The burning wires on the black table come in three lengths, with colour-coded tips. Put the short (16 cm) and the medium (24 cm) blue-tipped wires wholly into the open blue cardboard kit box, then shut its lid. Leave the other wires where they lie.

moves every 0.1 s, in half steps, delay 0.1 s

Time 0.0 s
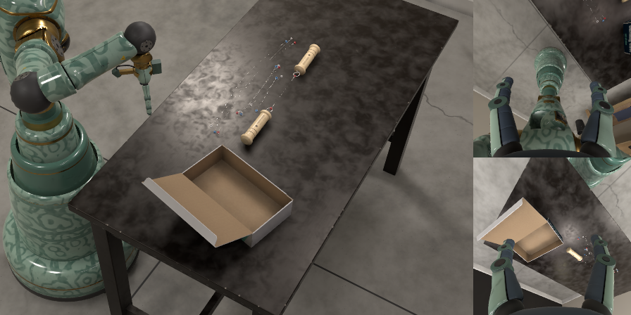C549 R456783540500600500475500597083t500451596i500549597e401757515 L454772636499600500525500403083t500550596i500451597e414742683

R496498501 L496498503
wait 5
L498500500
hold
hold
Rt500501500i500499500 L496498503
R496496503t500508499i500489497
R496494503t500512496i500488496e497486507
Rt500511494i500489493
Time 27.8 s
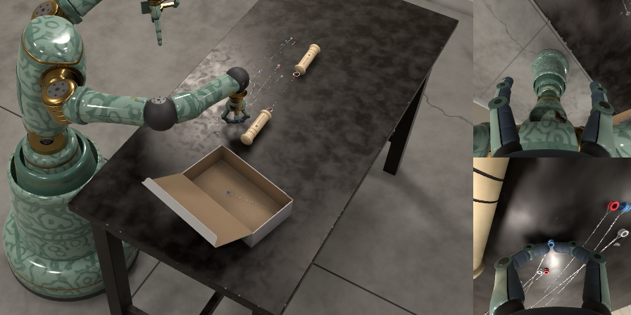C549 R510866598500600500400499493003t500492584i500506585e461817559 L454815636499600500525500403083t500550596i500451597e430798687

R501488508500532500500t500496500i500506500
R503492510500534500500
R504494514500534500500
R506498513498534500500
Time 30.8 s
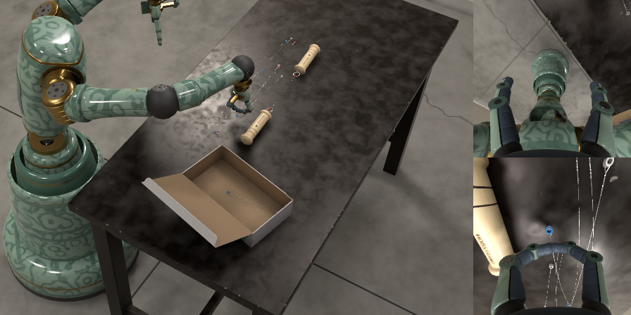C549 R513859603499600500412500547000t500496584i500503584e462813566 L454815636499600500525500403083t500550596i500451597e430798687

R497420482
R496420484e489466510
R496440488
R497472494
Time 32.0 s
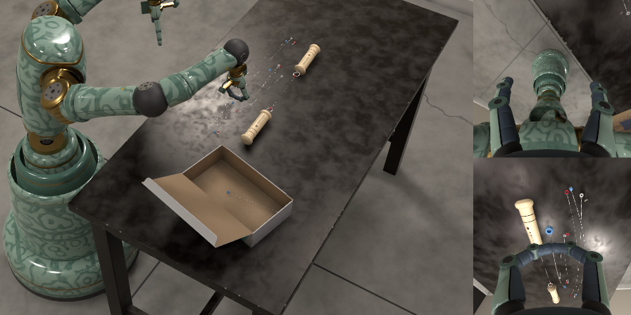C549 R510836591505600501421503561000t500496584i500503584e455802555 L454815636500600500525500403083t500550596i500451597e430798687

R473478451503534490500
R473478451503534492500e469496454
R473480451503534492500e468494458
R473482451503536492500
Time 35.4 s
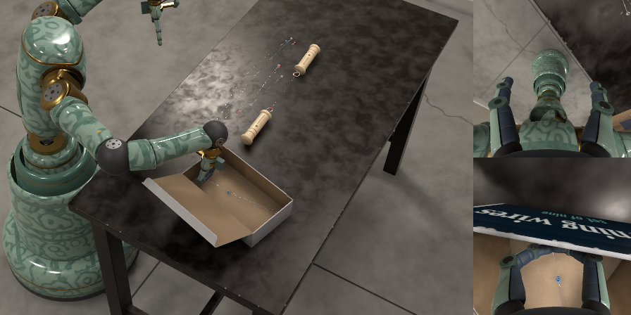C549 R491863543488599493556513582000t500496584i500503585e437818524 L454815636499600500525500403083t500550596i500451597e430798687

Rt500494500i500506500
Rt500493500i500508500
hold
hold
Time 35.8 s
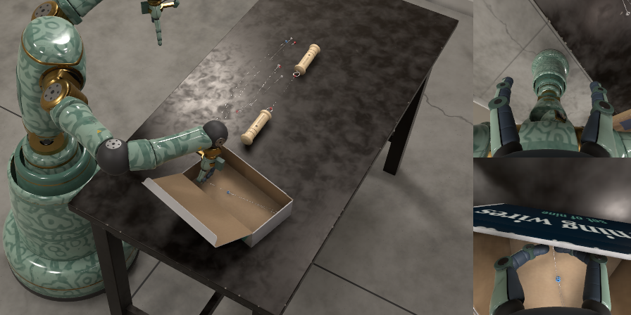C549 R491863543488599493556512582007t500491584i500508585e437818524 L454815636499600500525500403083t500550596i500451597e430798687

hold
hold
R498496500
R498480498501498496500e498492500
R495460495503496492500e487488494
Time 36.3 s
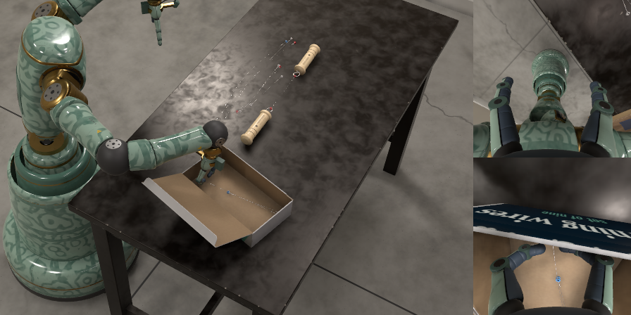C549 R491863543487599493556513582013t500488584i500512585e437818524 L454815636499600500525500403083t500550596i500451597e430798687

R490440487502496486500
R488426484501496482500
R481420480503494479500
R475418477503492477500
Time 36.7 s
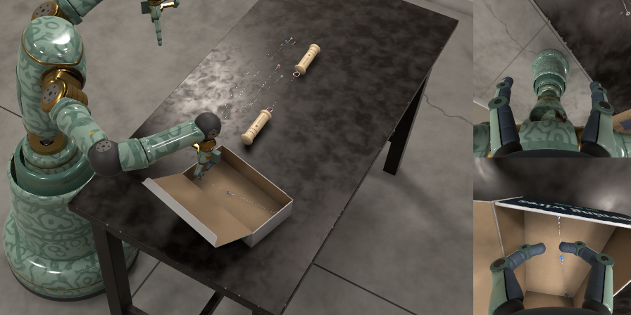C549 R490852541498600495554506584013t500488584i500512585e432817521 L454815636499600500525500403083t500550596i500451597e430798687

R466418475503492477500
R462420473503492477500
R456426472505492475500
R451432471506492473500
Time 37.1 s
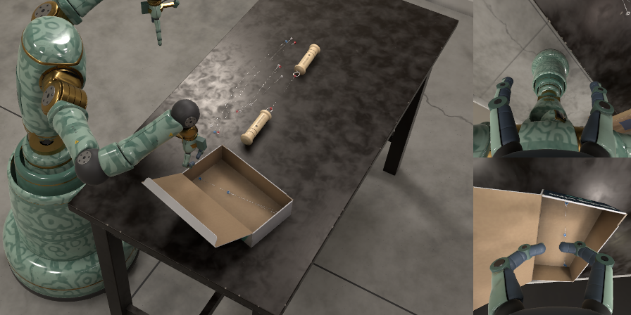C549 R483832534517598498548493587013t500488584i500512585e422821515 L454815636499600500525500403083t500550596i500451597e430798687

R452444473505492475500
R456456476505492479500
R456464476505492479500e466516489 Le501502496
R447468469506492475500e452522487
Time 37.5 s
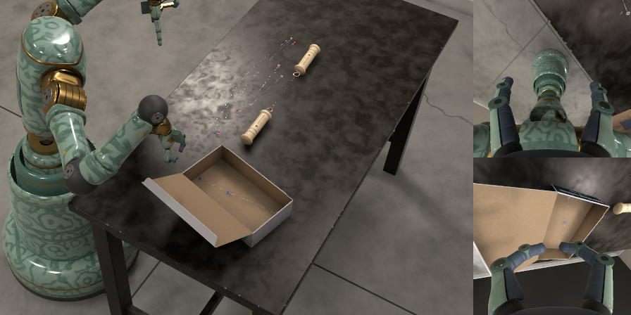C549 R474822529533594503541483589013t500488584i500512585e417825513 L454815636499600500525500403083t500550596i500451597e430798687

R432472461508492469500e439532484
R428484460509490466500e426542488
R434500463512490468500e414544494
R439516466512490470500e411544503
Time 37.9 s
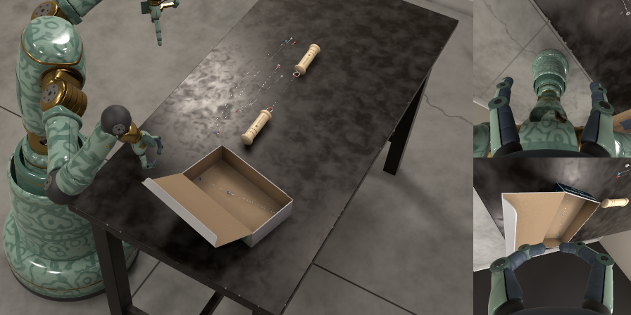C549 R462817521551585511530470590013t500488584i500512585e404832511 L454815636499600500525500403083t500550596i500451597e430798687

R445524471508492475500e417542510
R465516485506496485500e447526510
Re478504503
hold
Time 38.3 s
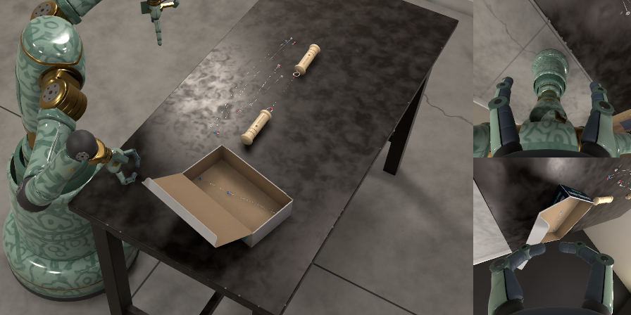C549 R451821516565573520519459589013t500488584i500512585e387841512 L454815636499600500525500403083t500550596i500451597e430798688

hold
Rt500494500i500506500
Rt500483501i500517501
Rt500479506i500527510
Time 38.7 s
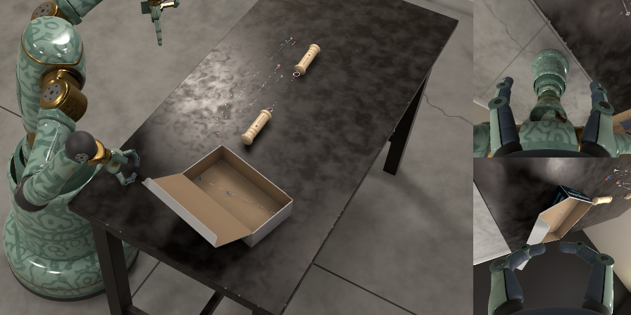C549 R451821516565573520519459589015t500487584i500513585e386840512 L454815636499600500525500403083t500550596i500451597e430798687

Rt500474512i500532512
Rt500477510
Ri500512502
Rt500493501
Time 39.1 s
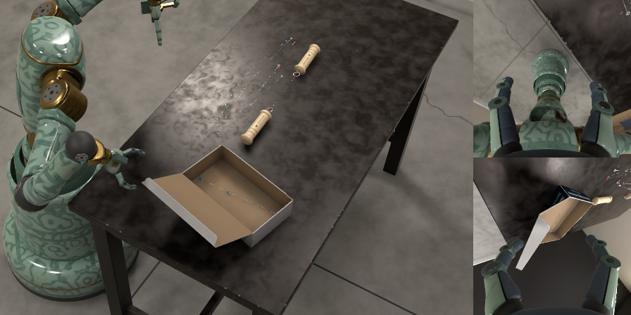C549 R451821516565573520519459589083t500454596i500549597e386840512 L454815636499600500525500403083t500550596i500451597e430798687

Rt500498500
hold
R502502502
R507508503
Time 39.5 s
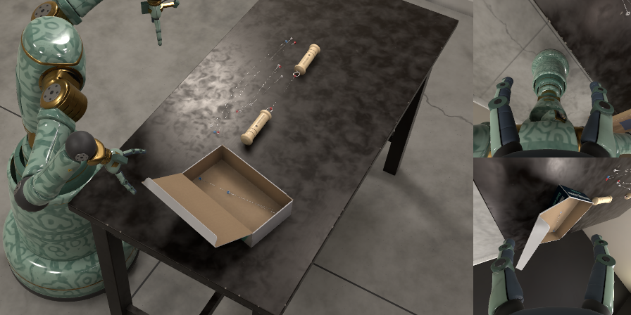C549 R451821516565573520519459589083t500451597i500549597e386840512 L454815636499600500525500403083t500550596i500451597e430798687

R509512505e492498501
R513516506e488494502
R519524507e492498501
R525532508e494502501
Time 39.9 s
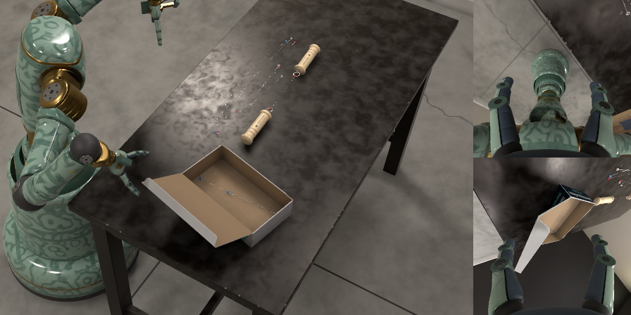C549 R455825516565573520519459589083t500451597i500549597e384840512 L454815636499600500525500403083t500550596i500451597e430798688

R530534510e498504500
R530534510e502502500
R525530508e504500499
R520518509e508500499
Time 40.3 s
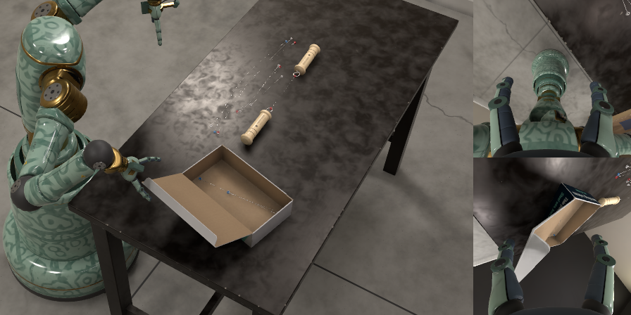C549 R461832518565573520519459589083t500451597i500549597e384840512 L454815636499600500525500403083t500550596i500451597e430798687

R518488516e523490495
R522456523e541478490
R529438530
R536434539
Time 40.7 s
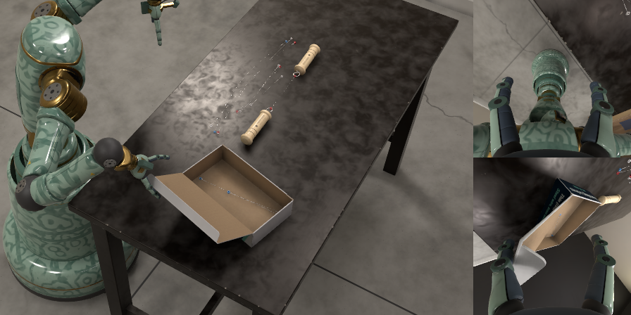C549 R466830521565574520519459589083t500451597i500549597e389838511 L454815636499600500525500403083t500550596i500451597e430798687

R543440548498500498500
R548448554
R553460557
R557472560
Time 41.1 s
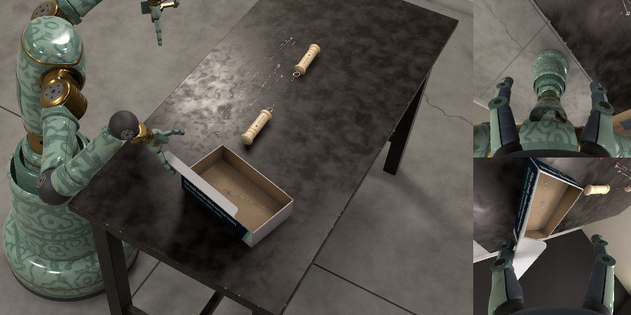C549 R475817531565573519519460590083t500451597i500549597e403830510 L454815636499600500525500403083t500550596i500451597e430798687

R559486562
R559500562
R557514560500500498500
R555526559
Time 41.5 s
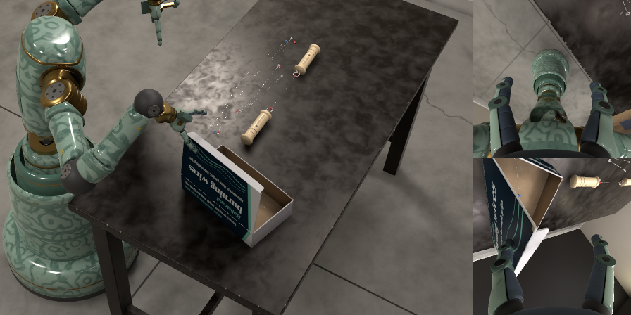C549 R489814544565573519519460590083t500450596i500549597e418824514 L454815636499600500525500403083t500550596i500451597e430798687

R550540555500502498500
R546552552
R538560543
R531566536
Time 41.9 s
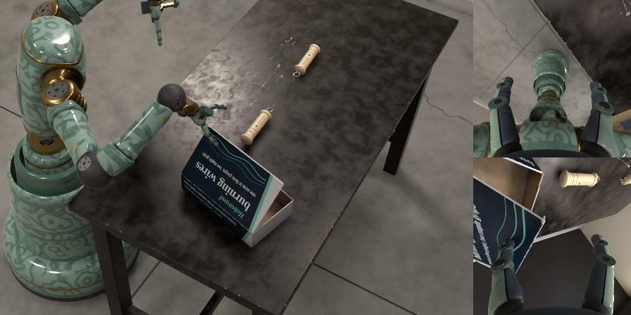C549 R501823556566573519519460590083t500450596i500550597e426822517 L454815636499600500525500403083t500550596i500451597e430798687

R522564527
R513556518498500498500
R505544509
R503534506
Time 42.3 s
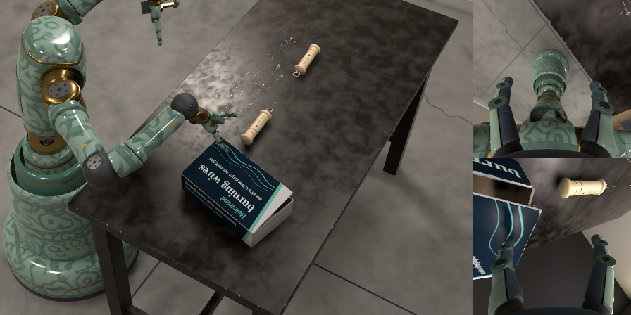C549 R506837561566573518519460590083t500450596i500550597e429825518 L454815636499600500525500403083t500550596i500451597e430798687

R501526504
R498516502
R494494501
R488474500
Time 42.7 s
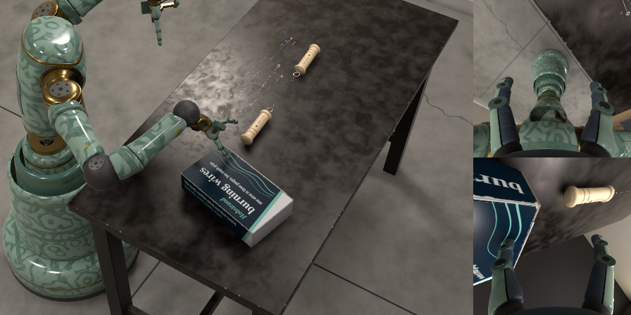C549 R507843562567572518519461590083t500450597i500550597e428826518 L454815636500600500525500403083t500550596i500451597e430798687

R471456498
R453450497
R437450495
R431458496
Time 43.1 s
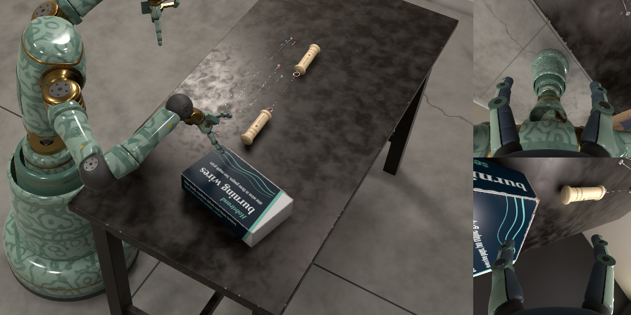C549 R502836562566573518519460590083t500451597i500550597e426825517 L454815636499600500525500403083t500550596i500451597e430798687

R453474497
hold
hold
hold
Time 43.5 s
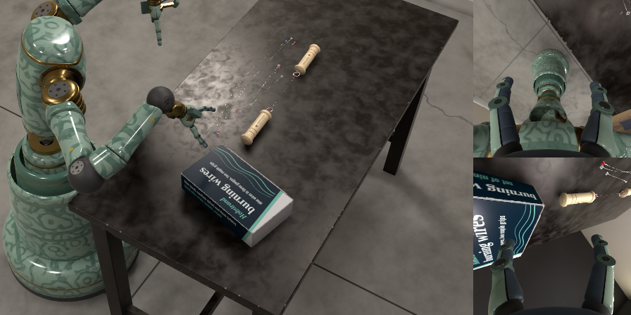C549 R492830561566573518519460590083t500451597i500550597e420824514 L454815636499600500525500403083t500550596i500451597e430798687

hold
hold
hold
hold
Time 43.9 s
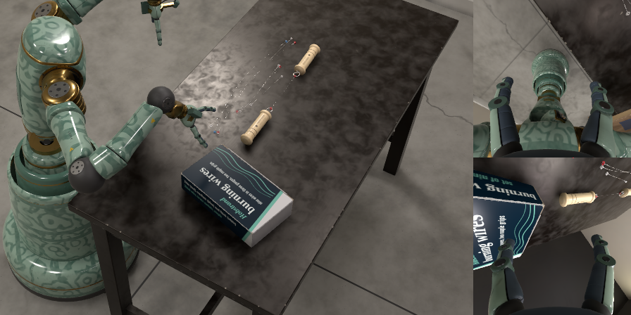C549 R492830561566573518519460590083t500451597i500550597e421824514 L454815636499600500525500403083t500550596i500451597e430798687

hold
hold
hold
hold
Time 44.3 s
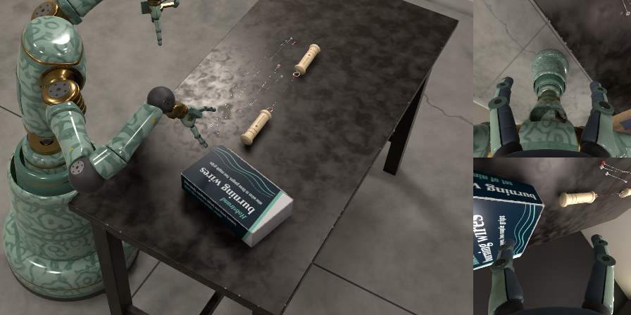C549 R492830561566573518519460590083t500451597i500550597e421824514 L454815636499600500525500403083t500550596i500451597e430798687

done
